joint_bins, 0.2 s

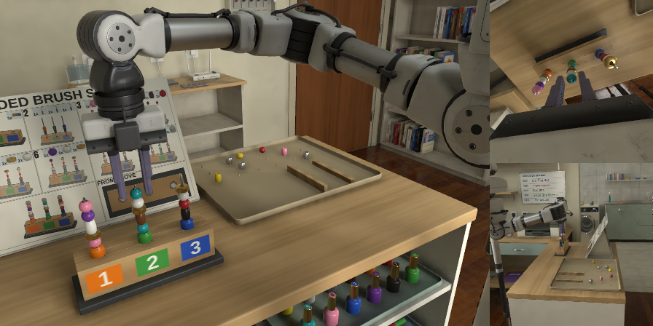R joints -4 104 -85 99 104 -93 111, 536 412 164, 1 -1 -100, -13 -99 1, 28. Torso joints 651. Base. Camera -18 516 426, 81 -44 -39, -49 -87 -3

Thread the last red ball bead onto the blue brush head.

130 134 131 126 134 126 125 64 128 128 128 128
